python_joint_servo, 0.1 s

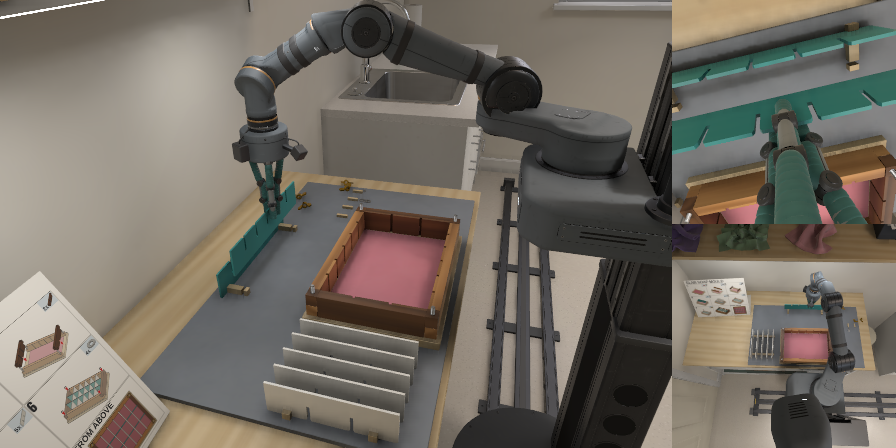R joints 26 -38 60 62 -19 68 -37, 674 34 126, 0 0 -100, 50 -86 0, 9. Torso joints 874. Base. Camera 206 933 671, 29 -82 -50, -95 -31 -3
arm.servo_j([0.446, -0.657, 1.047, 1.076, -0.327, 1.195, -0.646])
arm.gripper.move(0.009)
torso.move(0.874)
base.move(0.000, 0.000, 0.000)

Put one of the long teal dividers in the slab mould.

arm.servo_j([0.516, -0.757, 0.927, 1.183, -0.335, 1.218, -0.624])
arm.gripper.move(0.000)
torso.move(0.875)
